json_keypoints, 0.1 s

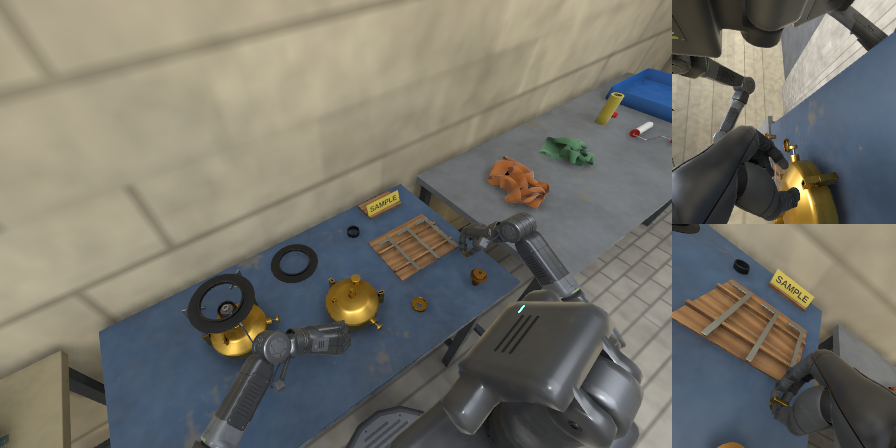R 370 -479 70, -4 5 -100, 100 -7 -5, 1, tips 15 37 124, 25 53 126, 6 55 126, -10 41 57, -22 41 52. L 363 41 98, 43 -57 -71, 76 65 -6, 15, tips 15 -26 125, 15 -68 125, 7 -43 74, -10 -40 66, -22 -39 60. Base. Camera 39 205 939, 59 -33 -74, -54 -84 -5
{"right": {"points": [375.0, -485.0, 190.2, 359.3, -478.3, 70.9, 380.6, -479.7, 70.0], "thumb": [15.2, 37.5, 123.9], "index": [24.8, 52.9, 125.7], "middle": [6.4, 54.8, 125.6], "ring": [-9.7, 41.3, 56.8], "little": [-21.8, 41.0, 51.6]}, "left": {"points": [311.4, 108.6, 182.2, 375.7, 51.8, 96.5, 349.4, 29.4, 98.6], "thumb": [15.2, -25.8, 124.7], "index": [15.1, -67.5, 125.3], "middle": [6.6, -43.3, 73.7], "ring": [-9.8, -39.9, 65.6], "little": [-21.6, -39.2, 59.7]}, "base": [0.0, 0.0, 0.000]}

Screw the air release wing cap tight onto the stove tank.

{"right": {"points": [397.0, -442.9, 216.5, 373.2, -429.3, 99.2, 393.3, -425.6, 97.3], "thumb": [16.9, 49.4, 119.6], "index": [22.7, 45.7, 123.0], "middle": [5.5, 48.9, 122.3], "ring": [-9.7, 42.3, 55.8], "little": [-21.8, 42.0, 50.6]}, "left": {"points": [311.7, 108.9, 182.1, 376.0, 52.0, 96.4, 349.5, 29.5, 98.6], "thumb": [14.5, -26.5, 124.8], "index": [14.8, -67.2, 125.2], "middle": [6.6, -43.4, 74.0], "ring": [-9.8, -40.0, 65.1], "little": [-21.4, -39.2, 59.7]}, "base": [0.0, -0.1, 0.000]}
